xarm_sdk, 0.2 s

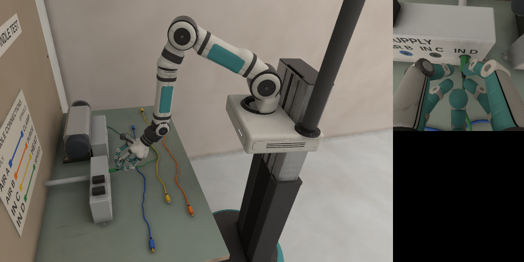R 632 -25 94, 70 16 -70, -42 -71 -57, 25, tips 0 -24 147, 23 -8 147, 9 13 147, 12 -17 93, -16 -5 146. Base. Camera 479 903 904, -15 -82 -56, -99 14 7
arm.set_servo_cartesian([631.5, -24.6, 94.3, -140.7, -25.3, -49.9])
arm.set_gripper_position(133)
arm.move_thumb(0.0, -24.3, 146.7)
arm.move_index(23.0, -7.5, 146.9)
arm.move_middle(9.5, 13.2, 146.7)
arm.move_ring(12.1, -16.7, 93.4)
arm.move_little(-15.9, -4.8, 146.3)
base.move(0.0, 0.0, 0.0)

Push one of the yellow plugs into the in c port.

arm.set_servo_cartesian([593.4, -4.8, 109.4, -141.2, -24.9, -37.0])
arm.set_gripper_position(132)
arm.move_thumb(0.0, -24.4, 146.7)
arm.move_index(23.2, -7.5, 146.9)
arm.move_middle(9.1, 12.9, 146.7)
arm.move_ring(12.1, -17.1, 94.0)
arm.move_little(-15.8, -4.9, 146.4)
